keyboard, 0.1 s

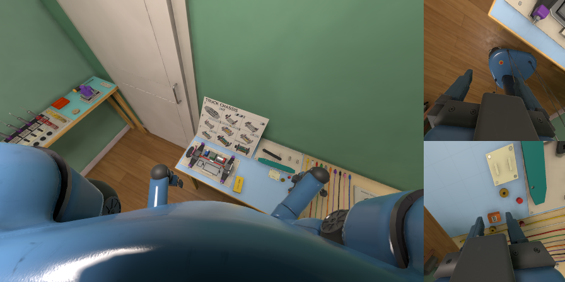R 467 836 177, 0 100 0, 55 0 83, 50. L -224 823 185, 0 100 0, 99 0 -11, 94. Base. Camera 1727, 0 87 50, 100 0 0

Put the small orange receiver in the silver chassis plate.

R> d3 f5 s3
